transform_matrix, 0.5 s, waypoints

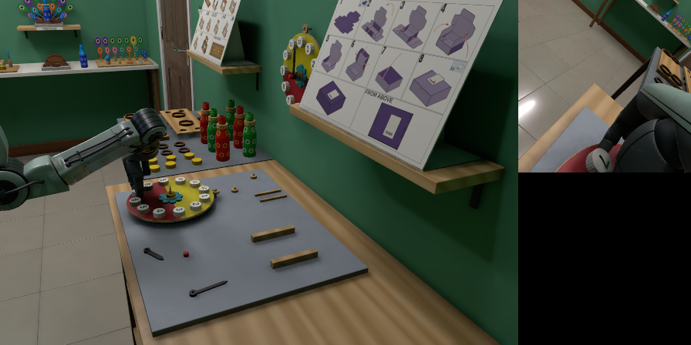R 447 -91 59, 1 0 -100, 49 87 0, 15, tips 20 32 149, 21 78 150, 8 54 75, -14 52 67. Base. Camera -303 -932 610, 79 45 -42, 51 -86 2
matrix: -0.871 0.491 0.005 0.447 0.491 0.871 0.001 -0.091 -0.004 0.003 -1.000 0.059; gripper: 0.015; thumb: 0.020 0.032 0.149; index: 0.021 0.078 0.150; middle: 0.008 0.054 0.075; ring: -0.014 0.052 0.067
base: 0.000 0.000 0.000

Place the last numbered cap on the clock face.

matrix: -0.871 0.492 0.005 0.447 0.492 0.871 0.002 -0.090 -0.004 0.004 -1.000 0.058; gripper: 0.018; thumb: 0.019 0.029 0.149; index: 0.021 0.081 0.150; middle: 0.008 0.053 0.076; ring: -0.014 0.051 0.068
